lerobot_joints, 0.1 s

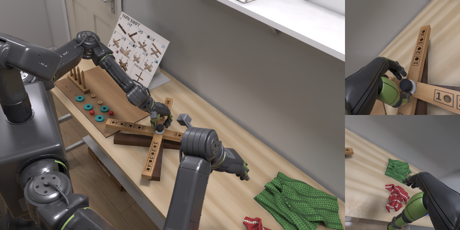R joints 86 66 -50 113 -104 98 -140, 459 -315 367, 0 0 -100, 100 0 0, 96, tips 15 -12 123, 21 106 124, 4 106 125, -13 107 122, -28 104 102. L joints 94 39 -111 110 47 -66 90, 515 140 117, 1 0 -100, -100 -7 -1, 39, tips 15 -19 125, 24 -74 125, 6 -74 125, -10 -41 66, -21 -39 59. Torso joints 434. Base. Camera 74 -659 1023, 39 63 -67, 89 -45 9
{"right_j1.pos": 85.9, "right_j2.pos": 65.8, "right_j3.pos": -49.7, "right_j4.pos": 112.5, "right_j5.pos": -103.8, "right_j6.pos": 97.5, "right_j7.pos": -139.9, "right_grip.pos": 100, "right_thumb_x.pos": 15.0, "right_thumb_y.pos": -12.0, "right_thumb_z.pos": 123.1, "right_index_x.pos": 21.1, "right_index_y.pos": 105.7, "right_index_z.pos": 124.2, "right_middle_x.pos": 4.0, "right_middle_y.pos": 106.3, "right_middle_z.pos": 125.3, "right_ring_x.pos": -12.5, "right_ring_y.pos": 106.7, "right_ring_z.pos": 121.6, "right_little_x.pos": -28.1, "right_little_y.pos": 104.4, "right_little_z.pos": 102.2, "left_j1.pos": 94.1, "left_j2.pos": 39.3, "left_j3.pos": -110.7, "left_j4.pos": 110.4, "left_j5.pos": 46.7, "left_j6.pos": -66.4, "left_j7.pos": 89.8, "left_grip.pos": 41, "left_thumb_x.pos": 15.5, "left_thumb_y.pos": -19.4, "left_thumb_z.pos": 124.6, "left_index_x.pos": 24.0, "left_index_y.pos": -73.7, "left_index_z.pos": 125.2, "left_middle_x.pos": 5.9, "left_middle_y.pos": -73.9, "left_middle_z.pos": 125.0, "left_ring_x.pos": -9.7, "left_ring_y.pos": -40.6, "left_ring_z.pos": 66.0, "left_little_x.pos": -21.2, "left_little_y.pos": -38.7, "left_little_z.pos": 59.4, "t1.pos": 434.2, "forward.pos": 0.0, "left.pos": 0.0, "turn_left.pos": 0.0}

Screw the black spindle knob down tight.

{"right_j1.pos": 86.1, "right_j2.pos": 65.8, "right_j3.pos": -49.7, "right_j4.pos": 112.4, "right_j5.pos": -103.8, "right_j6.pos": 97.7, "right_j7.pos": -140.0, "right_grip.pos": 100, "right_thumb_x.pos": 14.9, "right_thumb_y.pos": -12.0, "right_thumb_z.pos": 123.1, "right_index_x.pos": 21.1, "right_index_y.pos": 105.6, "right_index_z.pos": 124.3, "right_middle_x.pos": 3.9, "right_middle_y.pos": 106.3, "right_middle_z.pos": 125.3, "right_ring_x.pos": -12.6, "right_ring_y.pos": 106.7, "right_ring_z.pos": 121.6, "right_little_x.pos": -28.2, "right_little_y.pos": 104.3, "right_little_z.pos": 102.2, "left_j1.pos": 92.4, "left_j2.pos": 30.8, "left_j3.pos": -107.9, "left_j4.pos": 105.7, "left_j5.pos": 51.7, "left_j6.pos": -85.6, "left_j7.pos": 112.2, "left_grip.pos": 41, "left_thumb_x.pos": 16.0, "left_thumb_y.pos": -19.0, "left_thumb_z.pos": 124.6, "left_index_x.pos": 23.9, "left_index_y.pos": -74.1, "left_index_z.pos": 125.1, "left_middle_x.pos": 5.9, "left_middle_y.pos": -74.0, "left_middle_z.pos": 125.0, "left_ring_x.pos": -9.7, "left_ring_y.pos": -40.6, "left_ring_z.pos": 66.1, "left_little_x.pos": -20.8, "left_little_y.pos": -38.8, "left_little_z.pos": 59.3, "t1.pos": 432.4, "forward.pos": 0.1, "left.pos": -0.1, "turn_left.pos": 0.0}
